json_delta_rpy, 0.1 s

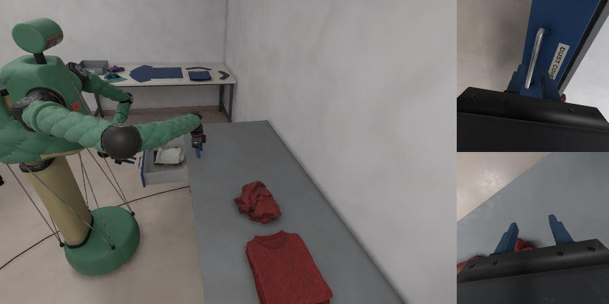R 770 -206 1031, 10 1 -99, 29 96 3, 59. L 309 217 696, 88 0 -48, 48 0 88, 32. Base. Camera 661 -1279 1814, 20 79 -58, 98 -21 5

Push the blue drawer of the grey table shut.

{"left": {"position": {"x": 5.1, "y": 0.3, "z": -2.4}}}
